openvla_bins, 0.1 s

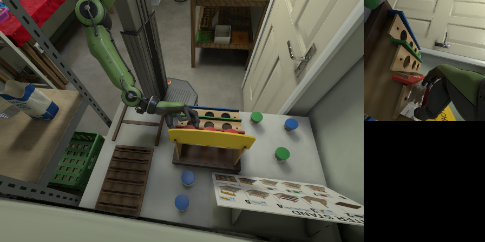R 20 33 635, 53 85 -5, 82 -50 26, 56, tips 15 11 124, 24 81 125, 6 82 125, -10 42 58. Base. Camera 741, -6 -52 -85

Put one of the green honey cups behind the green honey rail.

127 126 127 129 126 127 149 128 128 128 128 128 128 128 128 128 128 127 130 128 128 128
